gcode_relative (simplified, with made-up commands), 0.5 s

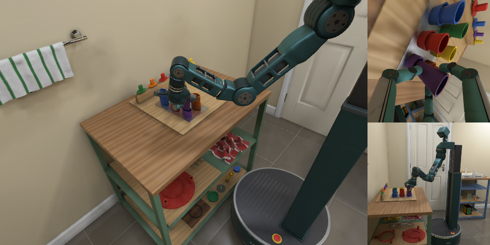R 493 239 114, 32 -59 -75, -1 -79 61, 45, tips 0 -25 150, 30 17 152, -30 17 152. Base. Camera -109 806 679, 56 -52 -65, -71 -70 -6

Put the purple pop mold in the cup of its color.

G91 G1 X-0.1 Y0.2 Z-35.5 A-0.2 B0.3 C0.2 S30.7
